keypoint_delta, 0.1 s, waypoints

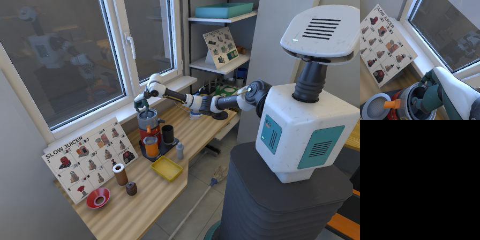R -257 591 955, -2 100 1, -96 -2 29, 19, tips 15 23 124, 15 70 125, 6 44 75, -10 40 66, -21 39 60. Base. Camera 884, -3 57 82, 100 5 0

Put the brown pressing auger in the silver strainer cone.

R491508455484500505518501487t501519495i502482495m500500497r500500497l500500498 B500500500
